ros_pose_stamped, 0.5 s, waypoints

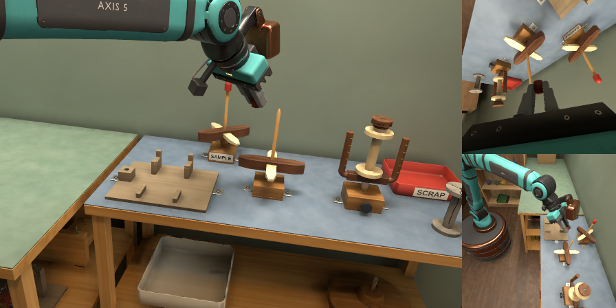R 623 -728 230, 41 -54 -74, 80 60 0, 17. Camera -91 -510 453, 88 -22 -43, -20 -98 8
pose: {position: {x: 0.6230, y: -0.7284, z: 0.2298}, orientation: {x: 0.419, y: 0.833, z: -0.161, w: 0.325}}
gripper: {position: 0.0166}

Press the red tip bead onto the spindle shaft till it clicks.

pose: {position: {x: 0.6166, y: -0.7622, z: 0.2413}, orientation: {x: 0.422, y: 0.830, z: -0.165, w: 0.325}}
gripper: {position: 0.0000}
